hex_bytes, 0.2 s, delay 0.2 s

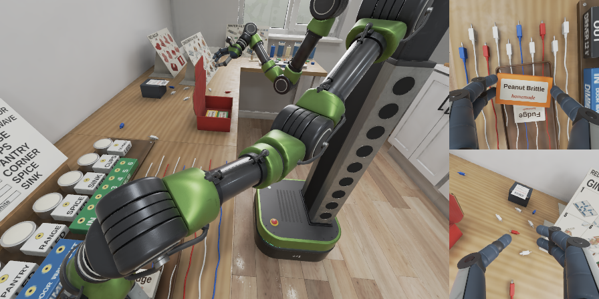R -32 311 1205, -85 53 3, -19 -36 91, 40, tips 0 -29 146, 12 28 147, -12 28 146. L -161 412 78, -6 96 -27, -97 1 24, 84, tips 0 51 145, 12 -50 146, -12 -50 146. Base. Camera 506, 2 62 79, 100 -4 0

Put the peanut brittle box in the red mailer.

800800800800800800ADE8008008008008008008008008005377FD80C80F7B392D728800800800800800800800800800800800800
